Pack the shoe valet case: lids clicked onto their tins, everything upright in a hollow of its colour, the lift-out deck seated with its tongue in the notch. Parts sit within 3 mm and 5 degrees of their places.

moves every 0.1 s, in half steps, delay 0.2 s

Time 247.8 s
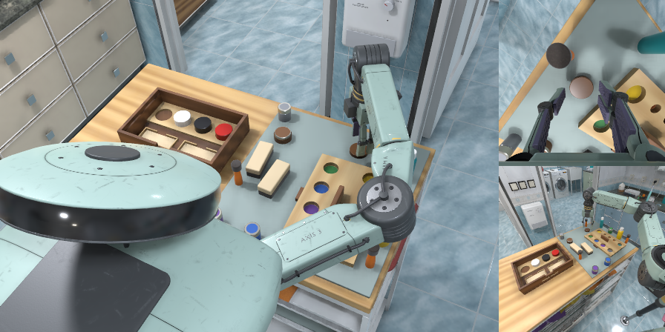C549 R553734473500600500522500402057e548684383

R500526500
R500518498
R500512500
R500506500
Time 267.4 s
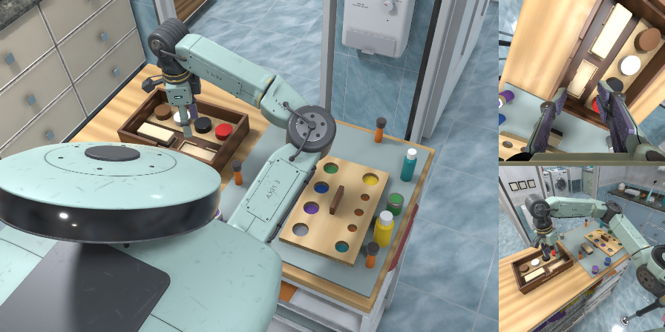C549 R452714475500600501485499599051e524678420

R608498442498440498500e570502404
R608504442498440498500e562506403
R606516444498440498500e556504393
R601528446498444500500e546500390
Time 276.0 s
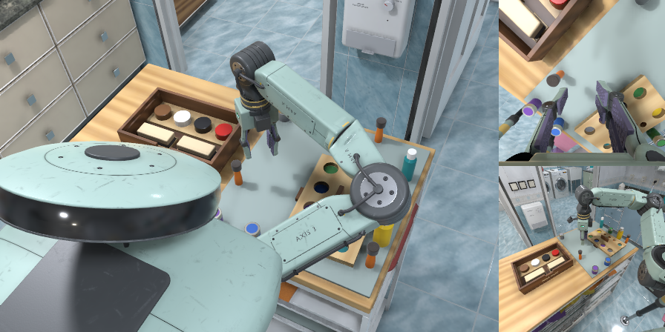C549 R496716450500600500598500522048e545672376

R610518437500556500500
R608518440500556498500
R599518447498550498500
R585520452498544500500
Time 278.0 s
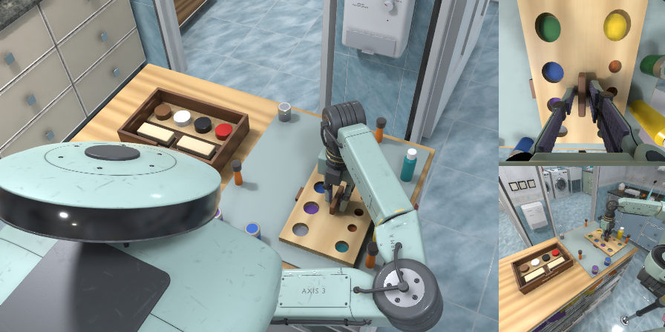C549 R533734429500600500590500456026e548681340

R500500500500500500474
hold
hold
hold
hold
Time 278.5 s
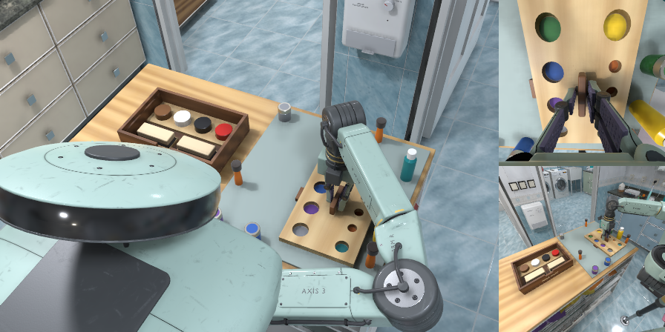C549 R534734429500600500590500456012e548681340

hold
hold
hold
R498484500
R494464503500498500500e499492506
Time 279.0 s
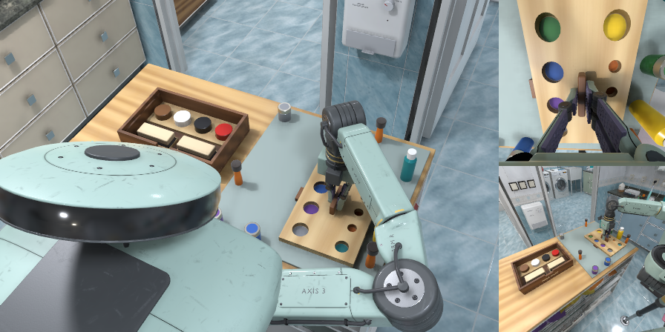C549 R533734429500600500590500456012e548681340

R479440514500492500500
R461426527500482500500
R442430541500472498500
R431444548500468500500
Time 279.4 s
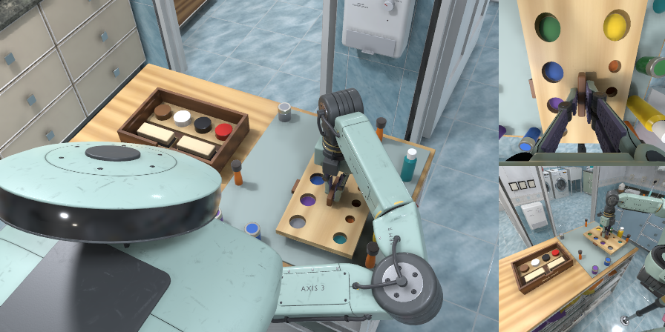C549 R529723432500600500593500463012e547677345

R422458555500464500500
R418466556500462500500
R416474558500462500500
R418480557500462502500
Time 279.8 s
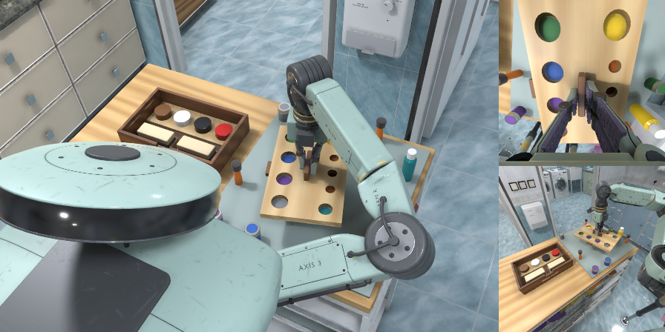C549 R513713443501600499599499488012e546671362

R416484558502460502500
R412486558502460500500
R414488558500460500500
R414490560500460500500
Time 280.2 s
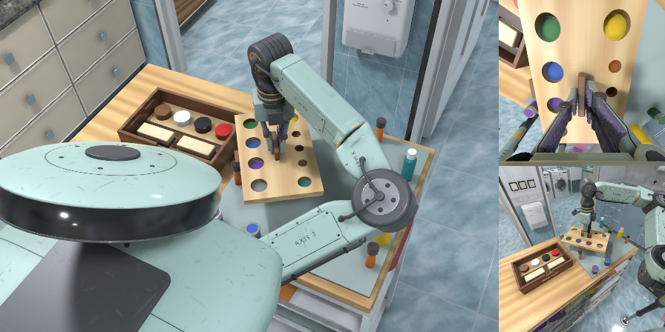C549 R495710456500600500599500517012e542668381

R414492560502460502500
R416492558502462502500
R416494558502462500500
R414494558502460500500
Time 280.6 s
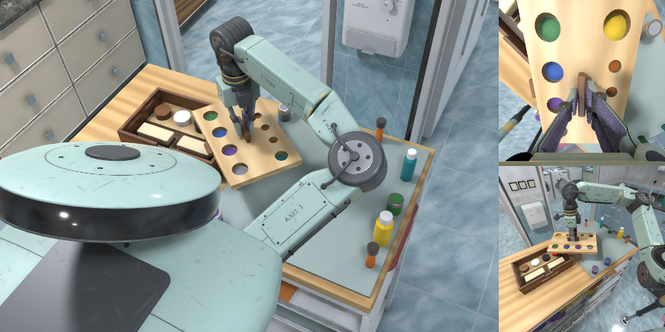C549 R477708468500600499589500545012e533667401

R414498558502460500500
R414500560500460502500
R416504558500462502500
R416508558502460500500
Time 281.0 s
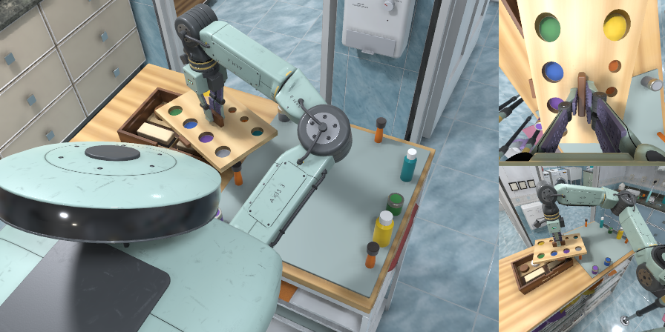C549 R458708481500600499572501570012e520668419

R420516555502462500500
R431526548502468500500
R455530531502480502500
R480524516502490502500
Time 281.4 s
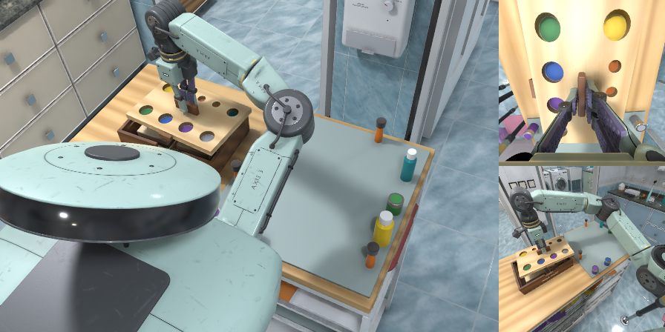C549 R441712493501600499550501586012e504672432

R495514507
hold
hold
hold
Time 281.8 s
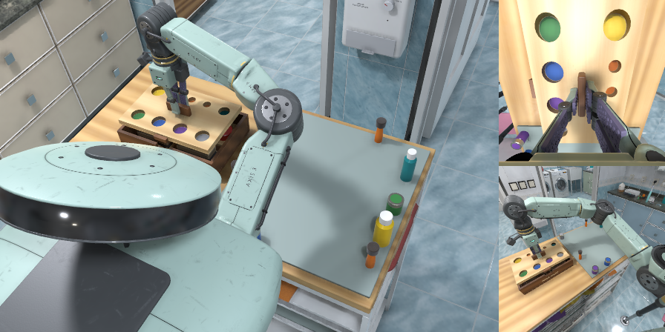C549 R438716495500600500546500589012e502674434

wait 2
R502504498494500499500
R502512498490500499500
R502516498492498499500
R500512500
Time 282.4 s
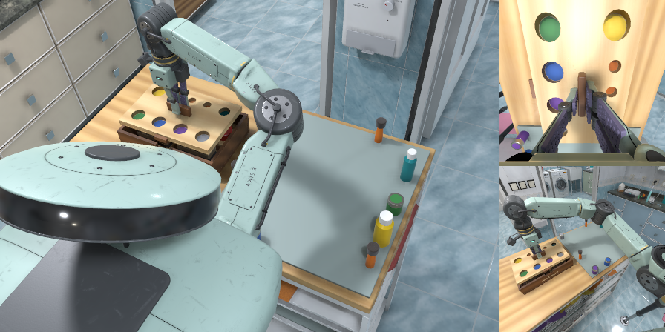C549 R439716494500600497546503589012e502675435

R498506504
R497504508
R499504506
R500508502502500500500
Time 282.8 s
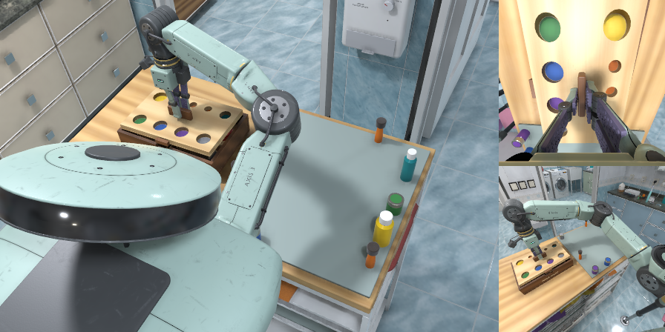C549 R438719495501600495546504589012e501676436

R500512502504500500500
R500514500504500502500
R500512500506500501500
R502512500
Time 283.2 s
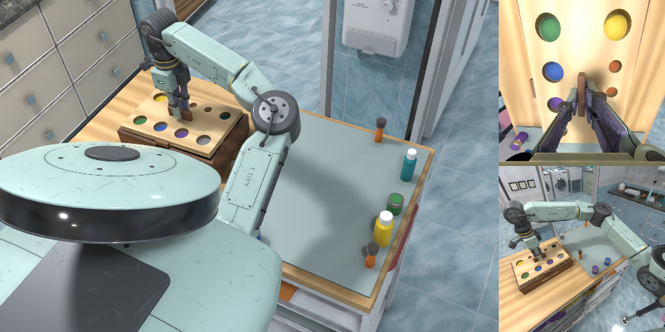C549 R438721495501600496546503589012e502677435

R502510498504500500500
R502508498
hold
hold
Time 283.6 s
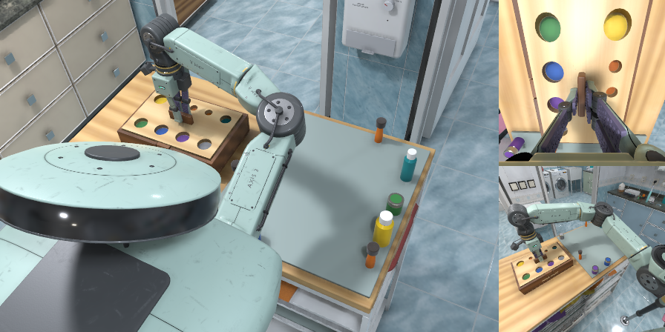C549 R438723495500600500546500589012e504677435

R500498500
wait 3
R500500500500500500536
hold
hold
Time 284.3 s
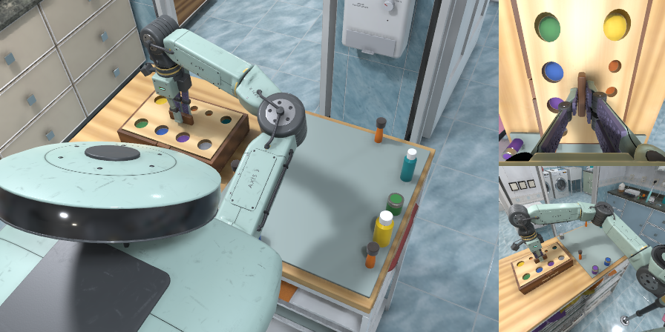C549 R439723495500600500546500589012e504677435

hold
hold
hold
hold
